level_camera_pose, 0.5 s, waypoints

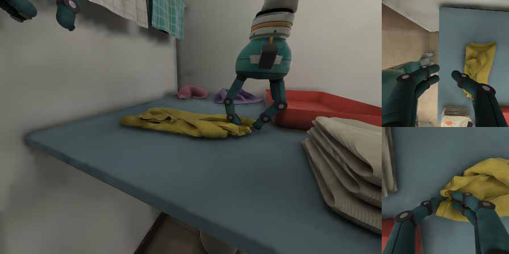R 124 96 260, -4 100 2, -94 -5 33, 25, tips 0 -21 146, 12 21 147, -12 21 147. L -178 -72 196, 0 100 1, 41 -1 91, 23, tips 0 21 146, 12 -19 147, -12 -19 147. Base. Head 17 23. Camera 122, 0 39 92, 100 0 0
R531524315496600502406495533025t500500500i500500500m500500500 L455482299500600501541499591023t500500500i500500500m500500500 B500500500 E500500

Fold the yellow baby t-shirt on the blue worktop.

R530515314496600502401496510025
